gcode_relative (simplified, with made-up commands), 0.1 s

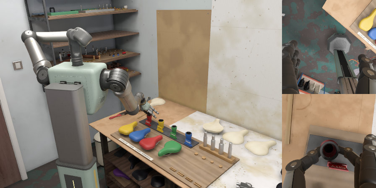R 739 -213 102, 44 -20 -88, -31 -95 6, 25, tips 0 -21 144, 23 83 143, 0 21 146, -23 78 145. L 451 264 537, 0 0 -100, 0 -100 0, 126, tips 0 76 145, 23 -74 147, 0 -74 147, -23 -74 147. Base. Camera -1139 -769 1059, 88 29 -36, 29 -95 -5

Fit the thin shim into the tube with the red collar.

T1 G91 G1 X0.0 Y0.0 Z0.0 A0.0 B0.0 C0.0 S10.4
T1 M100 (thumb) 0.0 -12.0 6.0
T1 M100 (index) 0.0 -1.4 1.7
T1 M100 (middle) 0.0 18.0 13.0
